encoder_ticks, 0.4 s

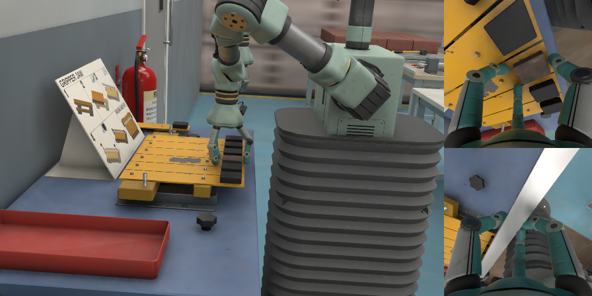R joints 112 63 -88 132 -111 123 28, 340 -282 184, 0 1 -100, -100 0 0, 21, tips 0 -30 147, 9 10 142, -7 10 142. L joints 127 22 -130 130 120 -61 108, 365 107 80, 2 1 -100, -100 0 -2, 63, tips 0 63 147, 23 -14 147, -25 -15 147. Torso joints 287. Base. Camera 329 1415 516, 3 -95 -30, -100 -5 5
3326,2767,1046,3545,790,3446,2365,21,0,-30,147,9,10,142,-7,10,142,3489,2295,569,3527,3410,1358,3280,63,0,63,147,23,-14,147,-25,-15,147,287,0,0,2048

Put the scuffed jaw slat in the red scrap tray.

3328,2767,1047,3545,791,3448,2364,5,0,6,127,9,-13,135,-7,-13,135,3478,2299,572,3509,3443,1349,3248,53,0,63,147,15,-9,147,-18,-10,147,288,0,0,2048
